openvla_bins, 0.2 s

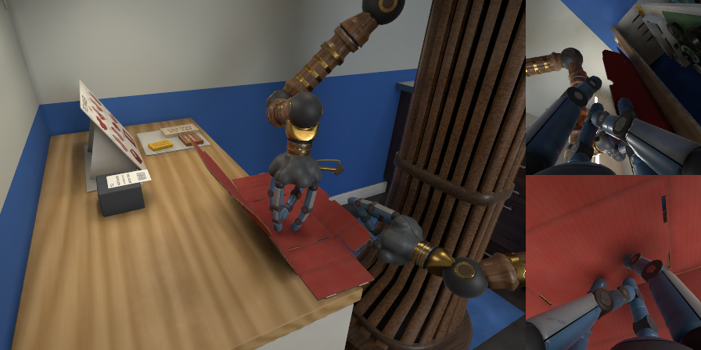R 67 110 852, -11 92 37, -66 22 -72, 0, tips 0 29 160, 27 5 187, -1 36 190, -33 4 187. L 250 110 873, -60 -37 71, 0 89 46, 0, tips 0 -29 159, 32 -5 190, -1 -37 190, -23 1 188. Base. Camera 1382, 1 -89 -46

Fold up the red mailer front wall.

128 128 128 128 128 128 0 128 128 128 131 128 128 128 128 128 125 128 128 117 119 117 118 133 122 0 128 128 128 128 128 128 128 128 128 126 127 128 128 128 128
